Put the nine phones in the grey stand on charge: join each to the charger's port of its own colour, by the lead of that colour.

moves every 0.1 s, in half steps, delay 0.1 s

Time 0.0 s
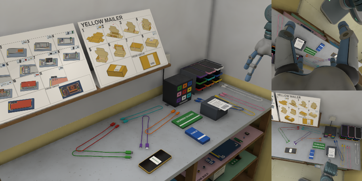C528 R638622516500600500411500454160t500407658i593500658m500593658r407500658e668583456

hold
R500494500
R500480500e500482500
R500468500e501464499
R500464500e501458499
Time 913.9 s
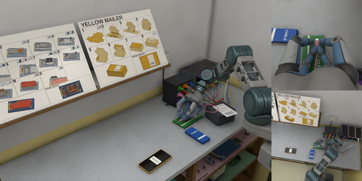C528 R564706559445570455493550586017t500474657i526500657m500510657r491500657e621614549

Rr516500490
Rm500484490
hold
Rr515500491
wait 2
R497500497
R497496497
R496490496
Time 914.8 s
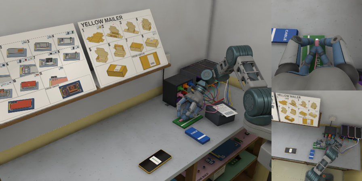C528 R564706559446571455493550586017t500474657i526500657m500510656r491500657e621614549

R497486497
R497488497r516500490
R499490499
Rm500483490
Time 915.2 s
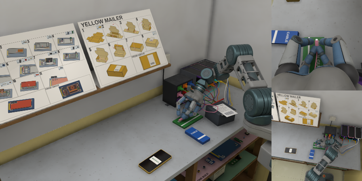C528 R563704559446570454493550586017t500474657i526500657m500510656r491500657e620612548

R500496500
hold
hold
hold
R499476499500504500500
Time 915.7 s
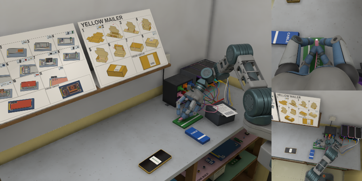C528 R563703559446570454493550586017t500474657i526500657m500510656r491500657e620611547

R497450497500508500500
R502432496500510500500
R507422499499514501500
R513416502499518501500
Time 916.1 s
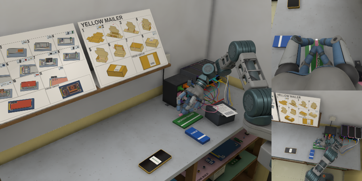C528 R563694558443571457497550587017t500474657i526500657m500510656r491500657e621605543

R517412504499520501500
R522412507499524501500
R529418512497528503500
R537430515497532503500
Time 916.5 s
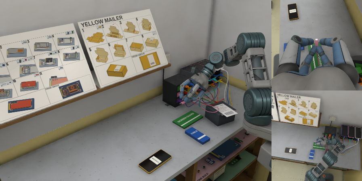C528 R566676560437570466510550586017t500474657i526500657m500510656r491500657e626593533

R541442520499534501500
R543450521500534503500
R543454521500534503500
R544456523499536501500
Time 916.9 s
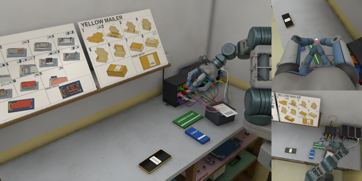C528 R574662564429569483530551580017t500474657i526500657m500510656r491500657e632584523

R542458524500536500500
R545462527500534500500
R548468530500534500500
R552476537500536500500
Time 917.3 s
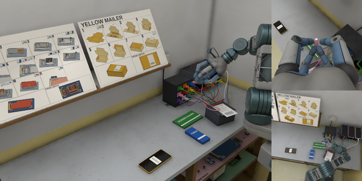C528 R584653569427568502550552570016t500474657i526500657m500510656r491500657e635580513

R554484540500536500500
R558492545500534500500
R561496548500534500500
R561496550500536500500
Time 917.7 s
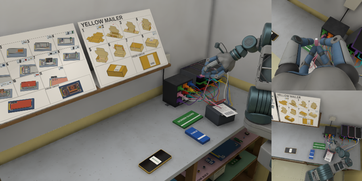C528 R595650579430568520566552554016t500474657i526500657m500509656r491500657e637578508

R559498549500536500500
R559498549500536500500
R555498544500534500500
R545498535501526499500
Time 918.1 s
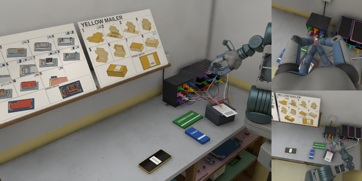C528 R608649590437568538578553535016t500474657i526500657m500509656r491500657e639577507

R531498526501518499500
R520498517500512500500
R511498509500508500500
hold
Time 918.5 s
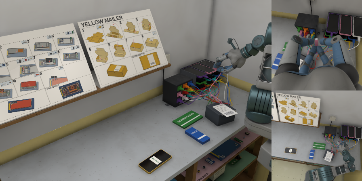C528 R616649596443568547582553523016t500474657i526500657m500509656r491500657e639577507

R500500500
hold
hold
hold
R499508501503508500500
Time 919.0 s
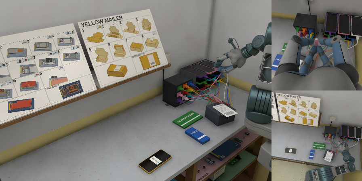C528 R617649597444568548582552522016t500474657i526500657m500509656r491500657e639577507

R497520505504518502500
R495530507505526503500
R494536508505532503500
R494538508505534503500
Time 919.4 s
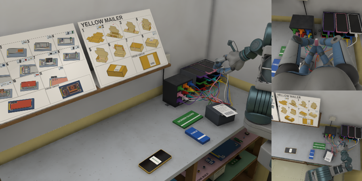C528 R616653598449566555583553514016t500474657i526500657m500509656r491500657e637577504

R494536508505534503500
R496528511507536502500
R498518510507536502500
R496512511507534502500
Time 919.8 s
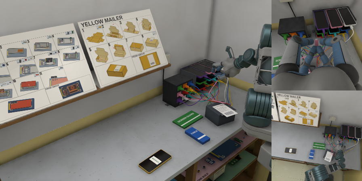C528 R616660601463562569583555495016t500474657i526500657m500509656r491500657e632577501

R498512513504534502500
R498510513504536502500
R498508513506536500500
R498510513506534500500
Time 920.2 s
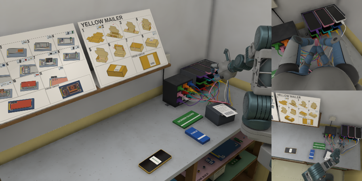C528 R616662603481559579578557476016t500474657i526500657m500509656r491500656e626578498

R498510515506534500500
R498508515506536498500
R496508514506536498500
R499508517506536500500
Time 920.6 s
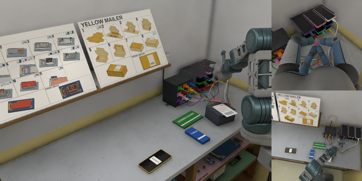C528 R616665606501556583571558460016t500474657i526500657m500509656r491500656e619580499

R503506521504536499500
R508504525503536497500
R513502526503536497500
R515502526504534499500
